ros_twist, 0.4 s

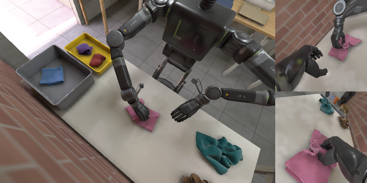R 465 31 18, 0 2 -100, 1 100 2, 14, tips 16 41 119, 20 68 124, 4 72 123, -13 74 121, -27 77 109. L 377 202 152, 22 -10 -97, -90 37 -24, 49, tips 15 -15 124, 21 -79 125, 4 -80 126, -13 -79 121, -27 -82 109. Base. Camera 719 106 892, -38 -20 -90, -60 80 7

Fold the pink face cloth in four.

right_twist: {linear: {x: 0.000, y: 0.000, z: 0.000}, angular: {x: 0.00, y: 0.00, z: 0.00}}
right_gripper: {position: 0.014}
right_thumb: {thumb_x: -0.004, thumb_y: -0.048, thumb_z: 0.022}
right_index: {index_x: 0.001, index_y: 0.015, index_z: 0.005}
right_middle: {middle_x: 0.000, middle_y: 0.002, middle_z: 0.004}
right_ring: {ring_x: 0.000, ring_y: -0.010, ring_z: 0.000}
right_little: {little_x: 0.000, little_y: -0.010, little_z: 0.000}
left_twist: {linear: {x: 0.000, y: 0.000, z: 0.000}, angular: {x: 0.00, y: 0.00, z: 0.00}}
left_gripper: {position: 0.050}
left_thumb: {thumb_x: 0.000, thumb_y: 0.000, thumb_z: 0.000}
left_index: {index_x: 0.000, index_y: 0.000, index_z: 0.000}
left_middle: {middle_x: 0.000, middle_y: 0.000, middle_z: 0.000}
left_ring: {ring_x: 0.000, ring_y: 0.000, ring_z: 0.000}
left_little: {little_x: 0.000, little_y: 0.000, little_z: 0.000}
cmd_vel: {linear: {x: 0.000, y: 0.000}, angular: {z: 0.000}}
